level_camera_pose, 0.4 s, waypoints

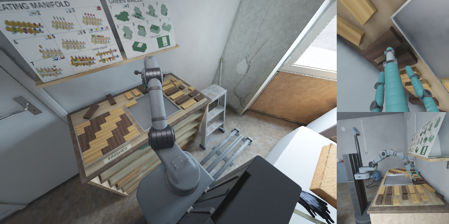R -199 595 828, -29 89 36, 58 46 -68, 64. Base. Camera 660, 0 75 66, 100 0 0
R450649457471589536558546432064 B500500500

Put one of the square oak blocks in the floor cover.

R451649457471589535557546432064 B499408499
